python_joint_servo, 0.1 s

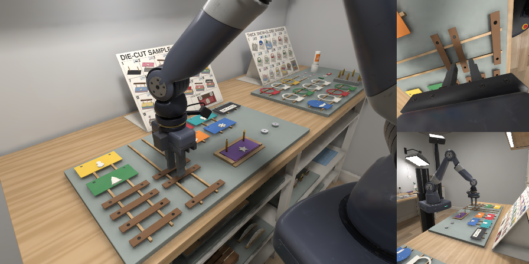R joints -41 42 93 0 44 111, 390 290 61, 1 0 -100, -93 -35 -1, 29. Torso joints 499. Base. Camera -64 402 428, 81 -31 -50, -37 -93 -2
arm.servo_j([-0.722, 0.732, 1.628, -0.005, 0.775, 1.934])
arm.gripper.move(0.029)
torso.move(0.499)
base.move(0.000, 0.000, 0.000)

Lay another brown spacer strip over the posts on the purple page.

arm.servo_j([-0.725, 0.735, 1.625, -0.003, 0.774, 1.935])
